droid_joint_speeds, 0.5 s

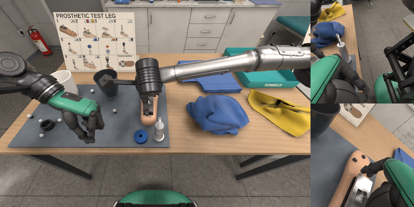R joints 104 23 -102 115 -127 82 -82, 459 31 902, 0 1 -100, 100 0 0, 94, tips 15 -8 124, 24 101 126, 6 102 125, -10 40 64, -22 39 59. L joints 55 80 -50 127 125 -76 -31, 290 176 941, -47 -8 -88, -18 98 0, 0, tips 14 -39 125, 17 -50 125, 6 -44 73, -10 -40 65, -22 -39 59. Torso joints 221. Base. Head 0 42. Camera 148 0 1266, 63 0 -77, 0 -100 0

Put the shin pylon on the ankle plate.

[0.06, 0.01, 0.06, 0.02, 0.08, 0.04, -0.04, 0.04, 0.000, 0.004, 0.000, 0.000, 0.000, 0.000, 0.000, -0.006, 0.000, 0.000, 0.000, 0.002, 0.000, 0.000, 0.000, 0.00, 0.00, 0.00, 0.00, 0.00, 0.00, 0.00, 1.00, 0.000, 0.000, 0.000, 0.000, 0.000, 0.000, 0.000, 0.000, 0.000, 0.000, 0.000, 0.000, 0.000, 0.000, 0.000, 0.000, 0.000, 0.000, 0.000, 0.00, 0.00]
